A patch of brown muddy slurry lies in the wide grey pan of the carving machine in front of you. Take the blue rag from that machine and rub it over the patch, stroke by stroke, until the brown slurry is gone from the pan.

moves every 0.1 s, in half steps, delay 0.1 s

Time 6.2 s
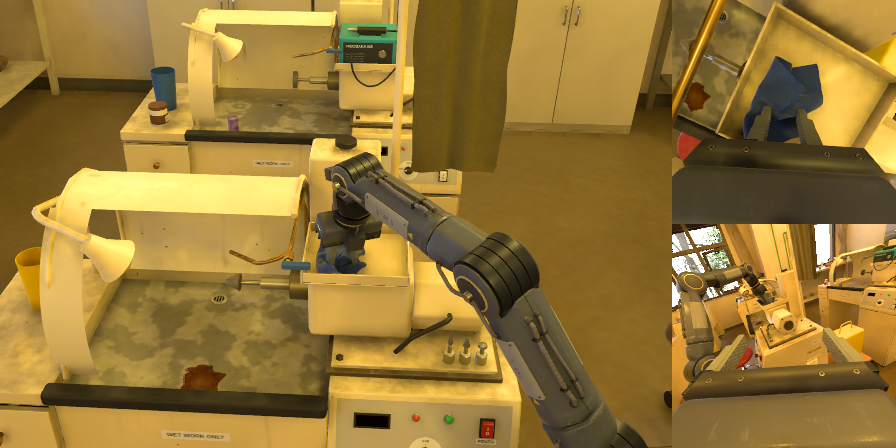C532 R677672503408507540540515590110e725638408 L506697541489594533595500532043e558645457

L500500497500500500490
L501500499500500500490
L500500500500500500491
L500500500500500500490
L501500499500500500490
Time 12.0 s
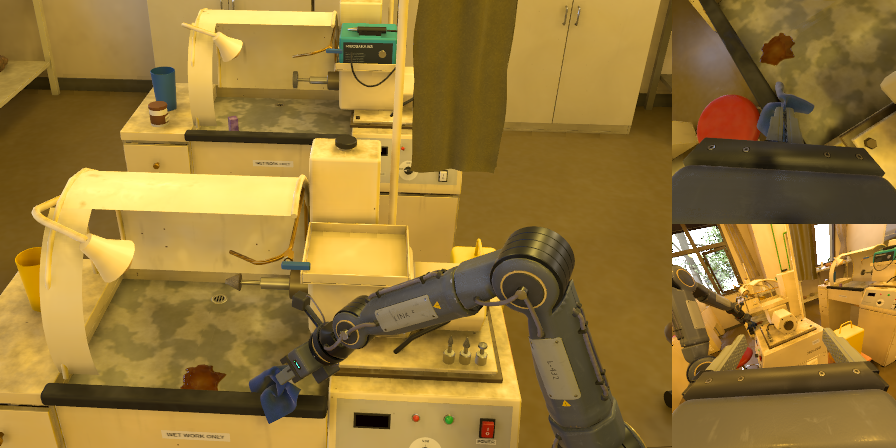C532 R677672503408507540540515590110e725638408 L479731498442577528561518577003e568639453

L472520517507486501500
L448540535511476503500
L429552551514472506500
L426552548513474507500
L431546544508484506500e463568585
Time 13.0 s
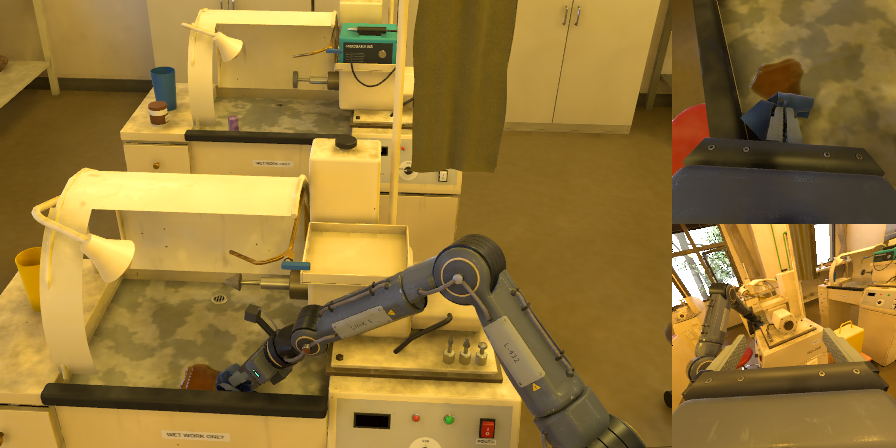C532 R677672503408507540540515590110e725637408 L454749516434572523543510590003e553662483

hold
L501500499
hold
L480502500500500500500
L449502500501500501500
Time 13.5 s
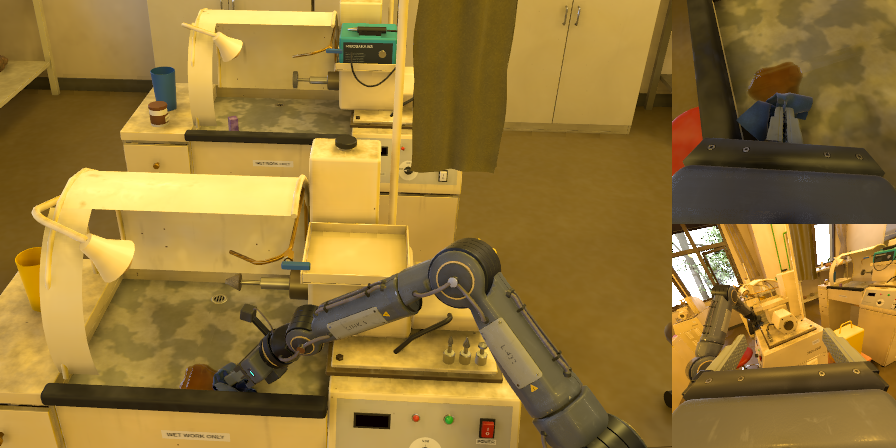C532 R677672503408507540540515590110e725637408 L453749516434572523543510590003e552663483

L418504500
L400504501500500503500
L397504501
L407504500
L455504500
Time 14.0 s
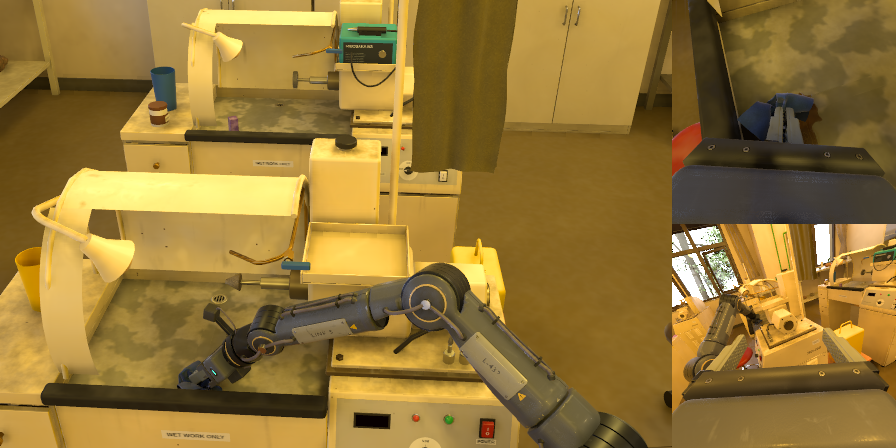C532 R677672503408507540540515590110e725637408 L431749517433571523543511590003e539681483

L523504503500502500500
L578504507501504499500
L606504510499504496500
L610504509497504494500
L600504507497504494500
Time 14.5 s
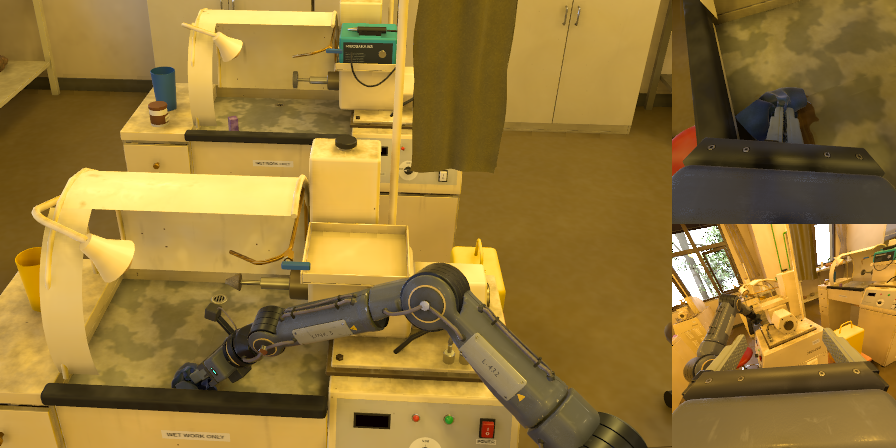C532 R677672503408507540540515590110e725637408 L442750519434571525545511588003e547669484

L552506507499506496500
L483506511
L428506515500504497500
L402506518500504500500
L395506517501506501500
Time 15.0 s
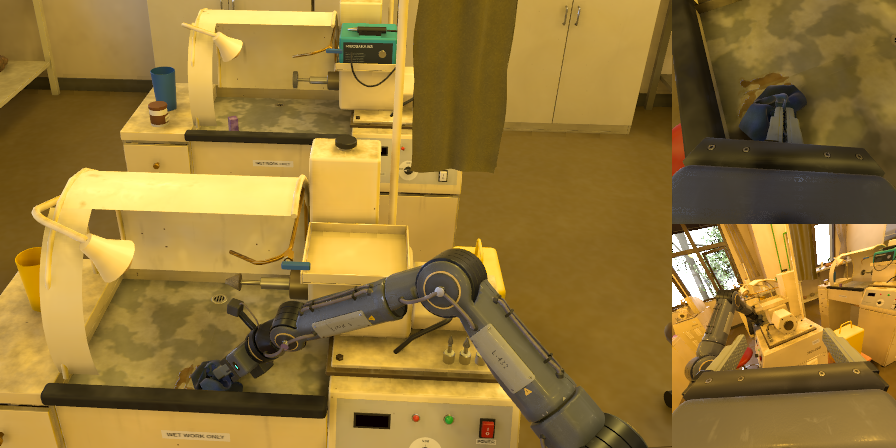C532 R677672503408507540540515590110e725637408 L442750522436572527549511587003e544674485

L407506517
L458506511500504500500
L523506509499504499500
L578506507500506497500
L606506510499506496500
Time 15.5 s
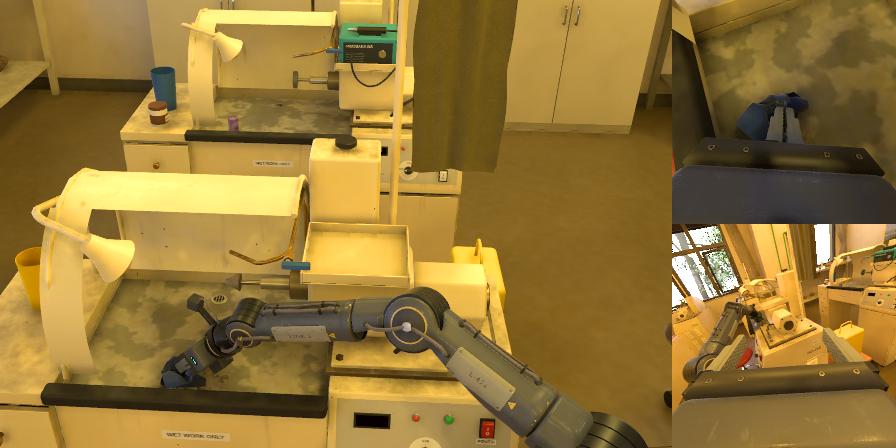C532 R677672503408507540540515590110e725637408 L431750526436571530552511585003e540680484

L610504509497504494500
L602506509497504494500
L554506506
L484506504
L428506504
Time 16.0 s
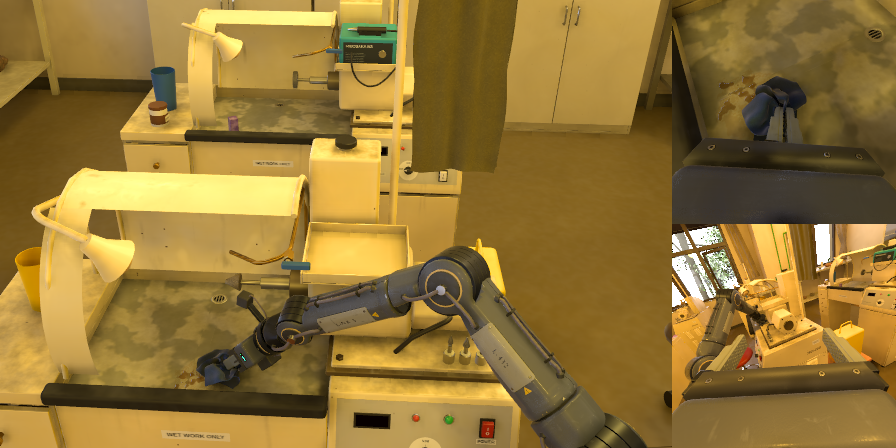C532 R677672503408507540540515590110e725637408 L451750528439573531555511583003e548669485

L398506503500500500500
L395506503501500501500
L405506501
L456506496
L523506489
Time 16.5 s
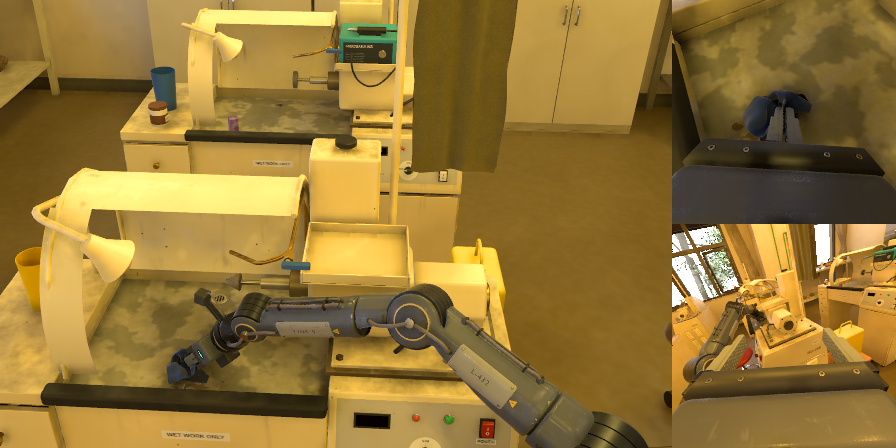C532 R677672503408507540540515590110e725637408 L427750530439572532555510583003e535690484

L576506483499498499500
L606504479497496497500
L609506479499496496500
L599504480499496496500
L550506484
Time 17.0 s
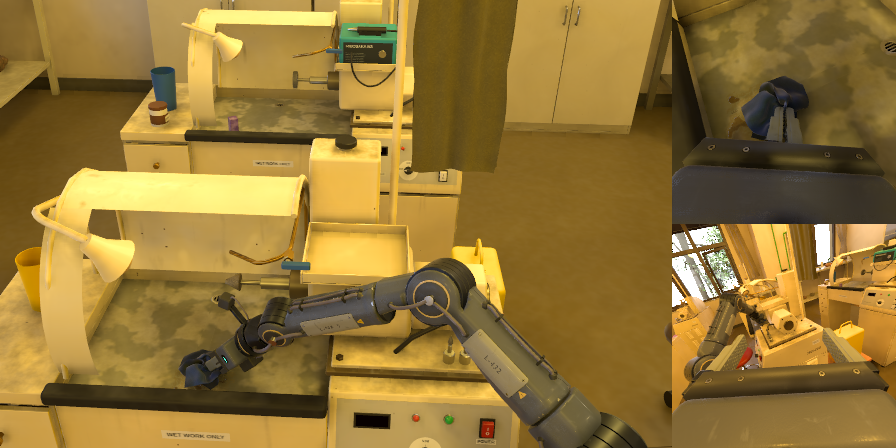C532 R677672504408507540540515590110e725637408 L447750526438572531553510584003e549668484

L483506489499496499500
L426506489500496500500
L398506489501496501500
L397506487501496501500
L407506489500496503500
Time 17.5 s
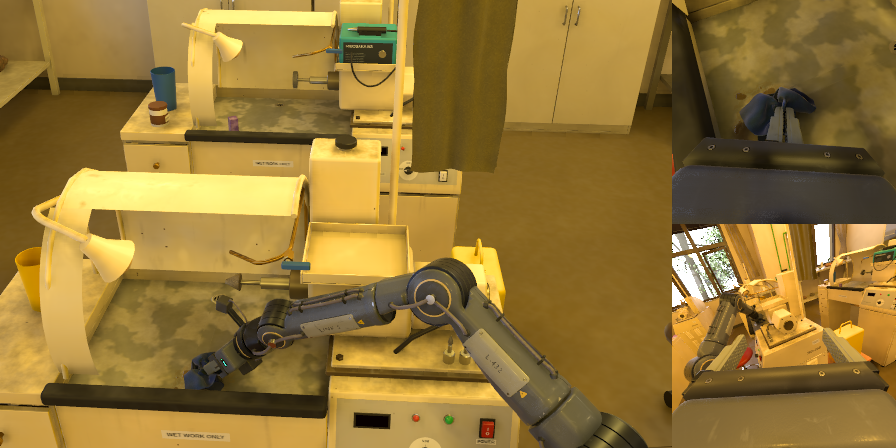C532 R677672503408507540540515590110e725637408 L436750524437572529550510586003e541680485

L453506487499496501500
L521506484500496500500
L576506480499496499500
L607506480499496496500
L610504480499496496500
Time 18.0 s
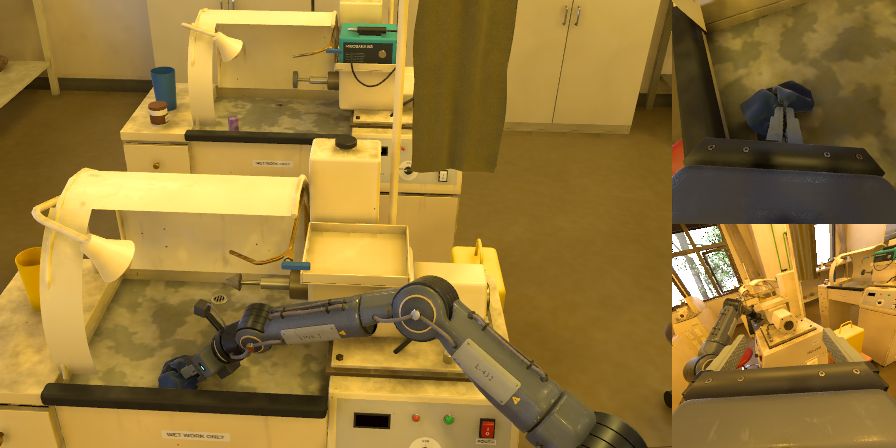C532 R677672503408507540540515590110e725637408 L436750521434570527548511587003e544674485

L599504480499496496500
L550506484497496497500
L484506490499496499500
L425506493
L397506493501498501500
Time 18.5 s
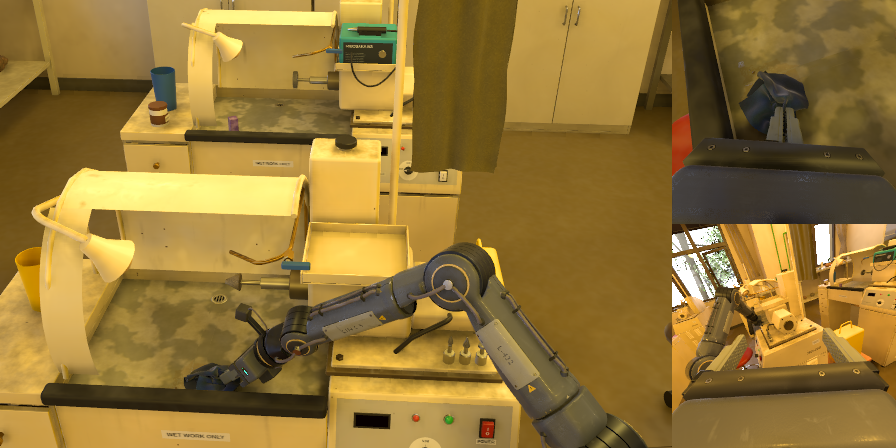C532 R677672503408507540540515590110e725637408 L447750518434571525545510589003e548670485

L397506493500496503500
L408506493500496503500
L460506494
L537506492
L596506494500500497500
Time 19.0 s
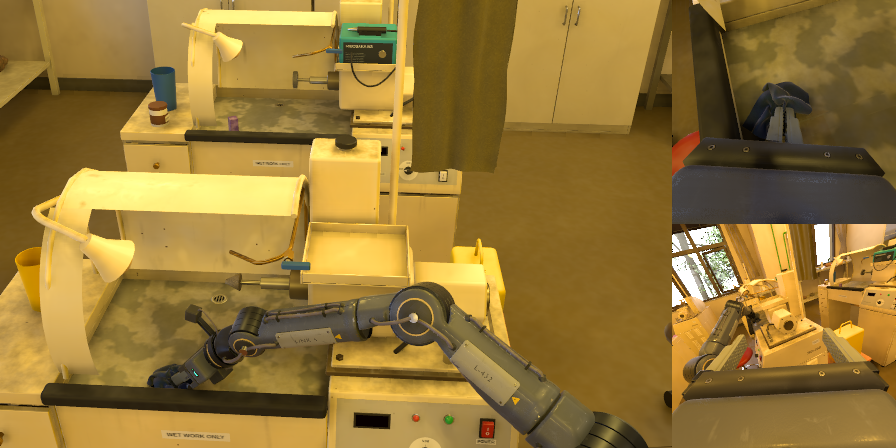C532 R677672503408507540540515590110e725637408 L428750517432570524543511590003e541680485

L620506496497502494500
L619506494
L616506494497500494500
L588506494
L550506496
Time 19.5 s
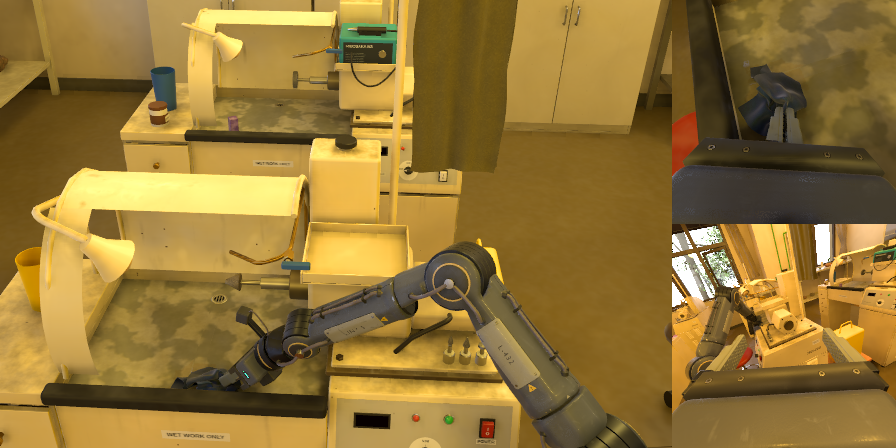C532 R677672503408507540540515590110e725637408 L455750516433571524543511589003e556661484

hold
hold
L503496497500500500500
L510488487500500497500
L520474475
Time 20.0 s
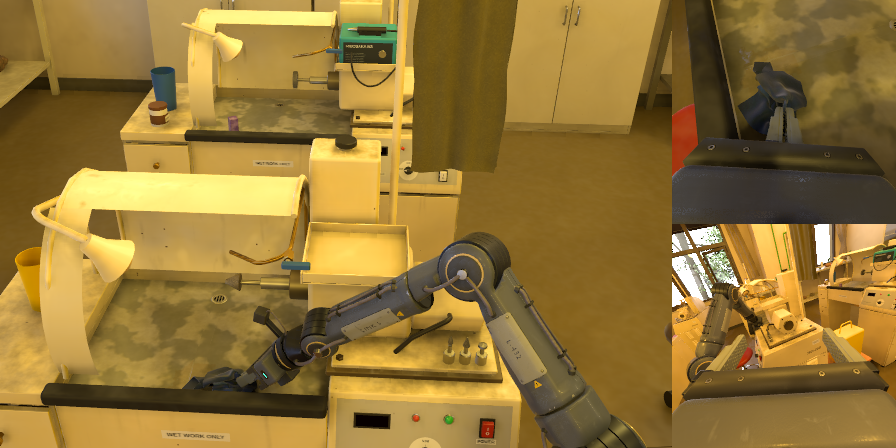C532 R677672504408507540540515590110e725638408 L459750516434571524543511590003e557660484

L531454458497502497500
L540440449497506497500
L548436446496514499500
L552442448496520499500
L557444446496526499500
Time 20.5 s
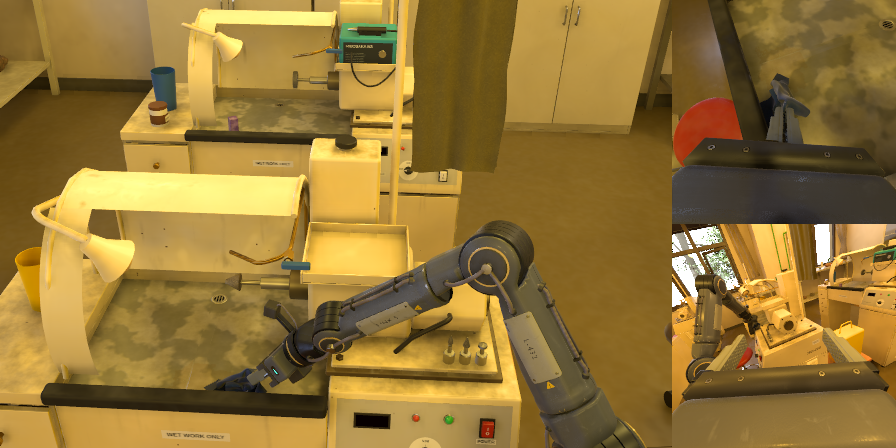C532 R677672504408507540540515590110e725637408 L468738505437573526550512586003e565645468

L557444446496528499500
L558444448494528500500
L557446449494526500500
L548456458496522499500
L535468468497518497500
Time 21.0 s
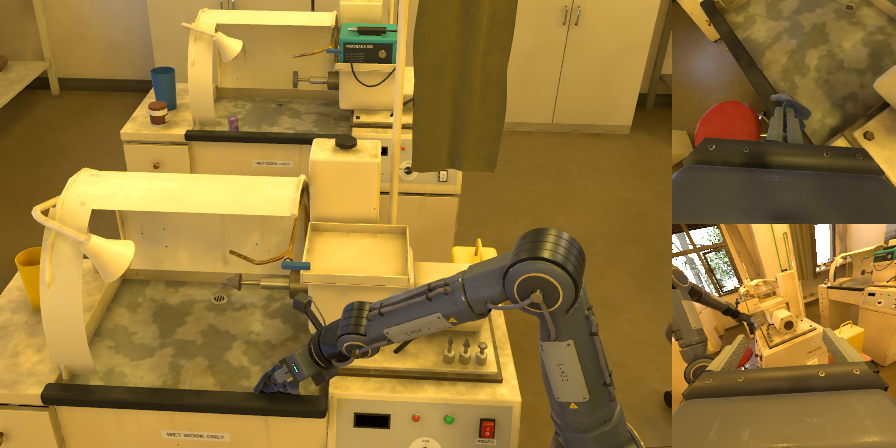C532 R677672503408507539540515590110e725637408 L482724492444574537568516572003e572636438

L520480480
hold
hold
L501498501499500501500
hold
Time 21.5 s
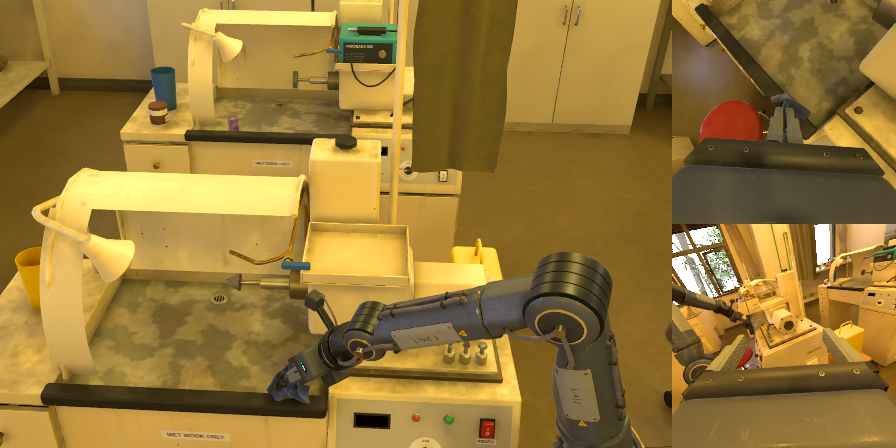C532 R677672503408507540540515590110e725637408 L485721489447575539572515568003e574636431

hold
hold
L511478500497506497500
L523452503494512494500
L534422503489518492500
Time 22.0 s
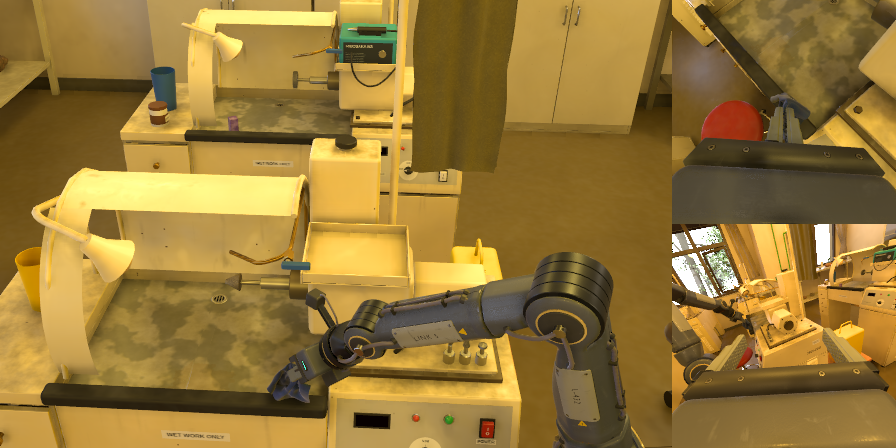C532 R677672503408507540540515590110e725637408 L487718489449576539574516565003e575636427

L542404503484522490500e516506439
L547394501484522490500
L549394504484524490500
L549394507483524489500
L548398514484524487500
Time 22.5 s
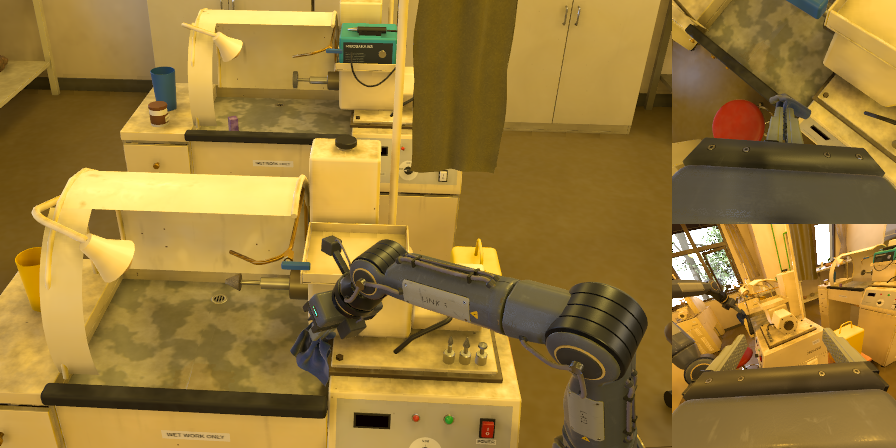C532 R677672503408507540540515590110e725637408 L498693490462585537586517548003e578637416

L548400531484522487500
L544414555487520487500
L535434583492514486500
L524460600494508486500
L518478612499504487500
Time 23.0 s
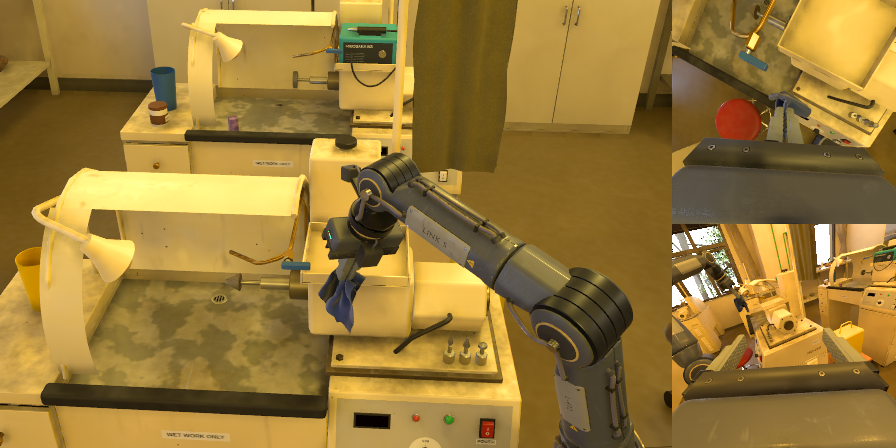C532 R677672503408507540540515590110e725637408 L508672502477592532594511533003e574636432

L515486617500502489500
L511492616501500490500
L510498612503500492500
L506518602503500492500
L501538583501500493500
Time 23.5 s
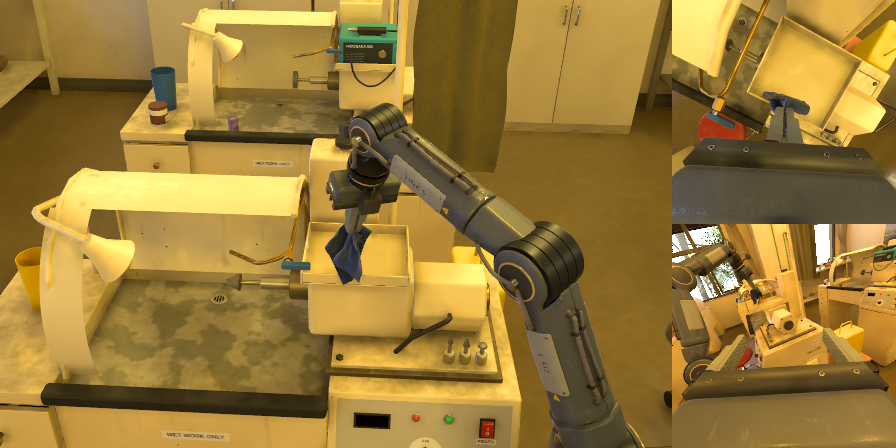C532 R677672504408507540540515590110e725637408 L511670532487594532595502532003e569641461

L497558559
L494568537
L493574521
L492572514
L493562510
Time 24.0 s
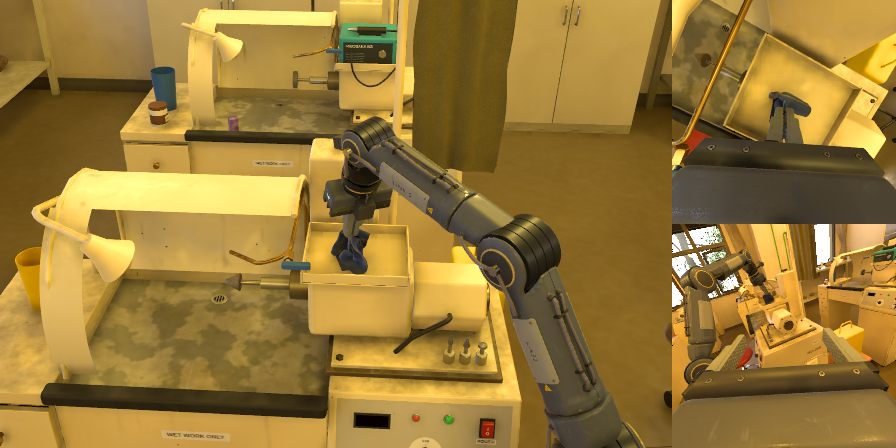C532 R677672504408507540540515590110e725637408 L510687544489594532595500532003e567644468

L496546507
L499524504
hold
hold
hold
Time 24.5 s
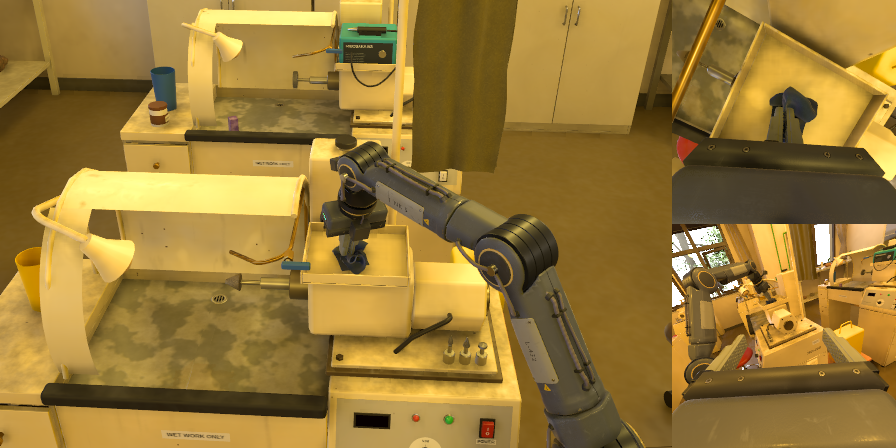C532 R677672503408507540540515590110e725637408 L509695546489594532595500532003e567644469

L501498499501500499540
L501498499501500499540
L501496499500500500540
L503492497500500500540
L506474494500500500538
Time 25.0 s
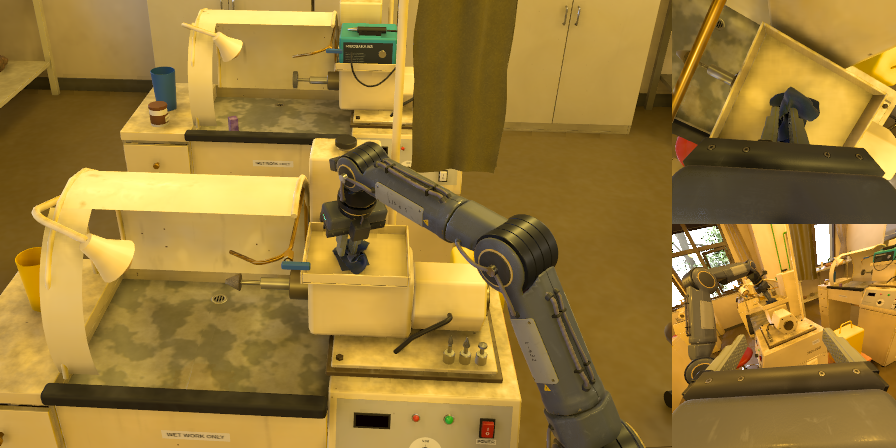C532 R677672504408507540540515590110e725637408 L509695546489594532595500533028e567644469

L510454490500500500530
L516432482
L521422470501500501532
L527424453501498501500
L534436441500498503517
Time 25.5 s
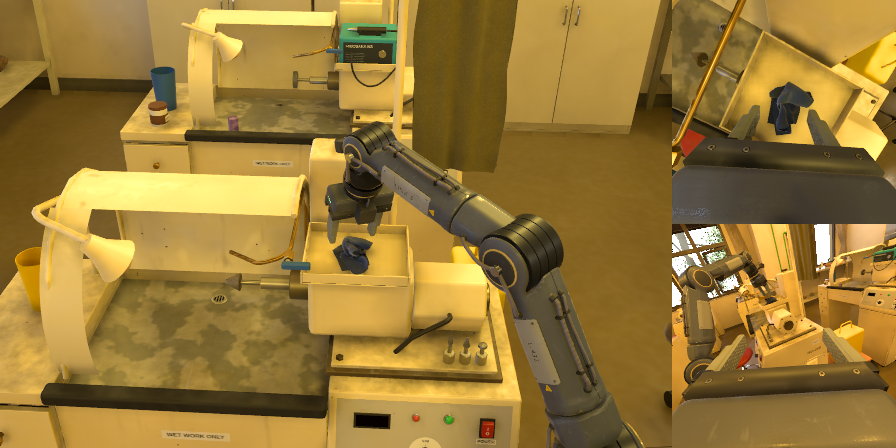C532 R677672504408507540540515590110e725637408 L512681542488594533595500533079e569641463

L537446432501496504500
L535452431501496504508
L530460439501496504500
L523472455
L513486476
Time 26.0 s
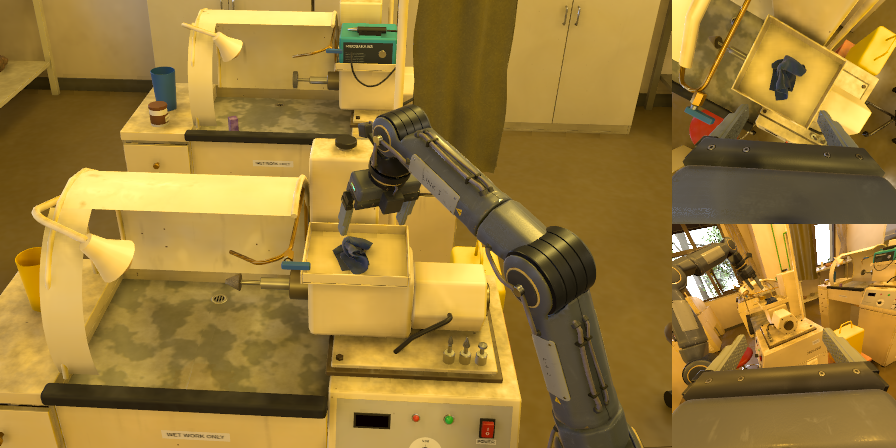C532 R677672503408507539540515590110e725637408 L520668526484593534593503536100e572636443

L506494492500500500500
hold
hold
hold
hold
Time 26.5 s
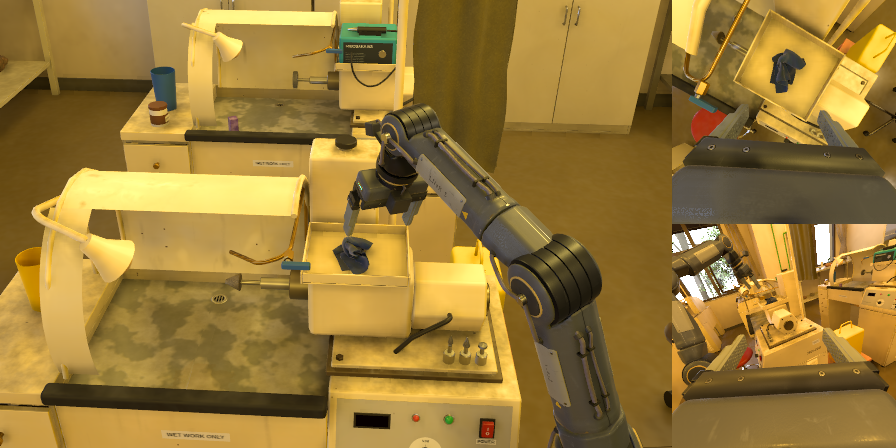C532 R677672503408507540540515590110e725637408 L521667524484593534593503536100e572636442

hold
hold
hold
hold
L500498497
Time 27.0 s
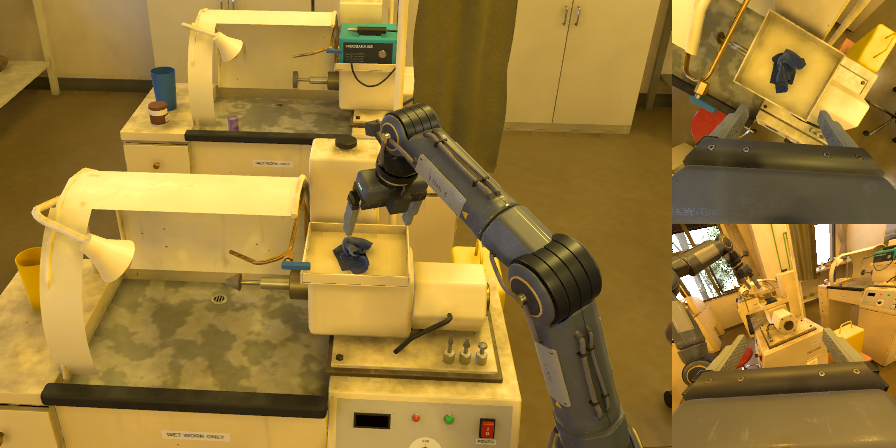C532 R677672503408507540540515590110e725637408 L521667524484593534593503536100e572636442

hold
hold
hold
hold
hold
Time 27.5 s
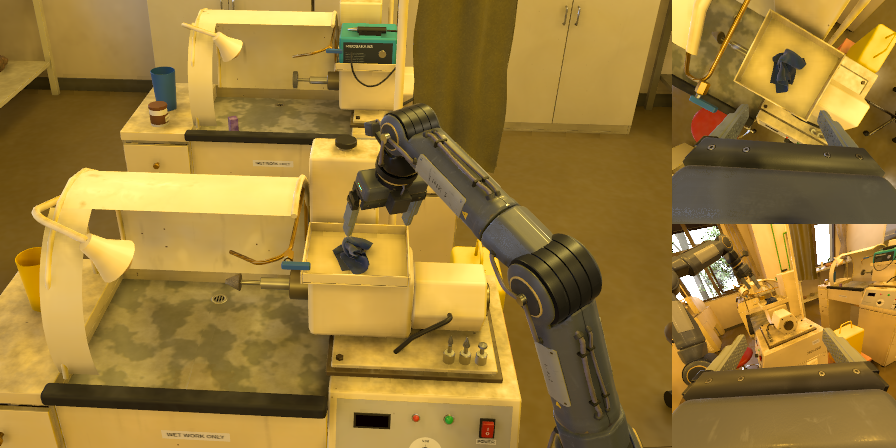C532 R677672503408507540540515590110e725637408 L521667524484593534593503536100e572636442

hold
hold
hold
hold
hold
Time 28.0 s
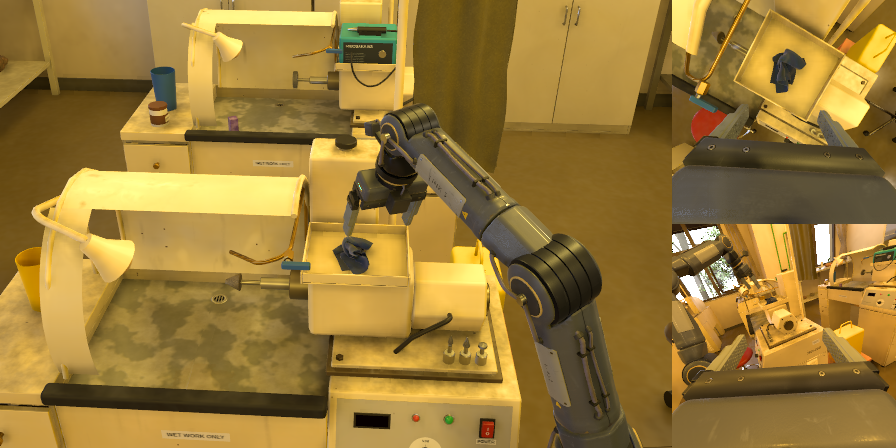C532 R677672503408507540540515590110e725637408 L521667524484593534593503536100e572636442

done
